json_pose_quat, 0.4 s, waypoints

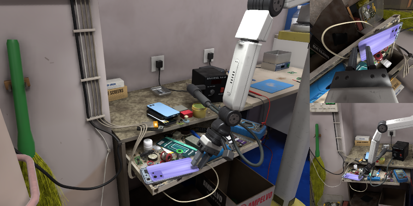R 623 -1 629, 52 -12 -84, 82 -19 54, 21. Camera 1062 466 1117, -47 -79 -39, -86 51 -2
{"arm": {"position": [0.623, -0.001, 0.629], "rotation": [0.219, 0.751, 0.599, 0.174], "gripper": 0.021}}

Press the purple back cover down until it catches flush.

{"arm": {"position": [0.611, -0.007, 0.639], "rotation": [0.166, 0.863, 0.439, 0.187]}}
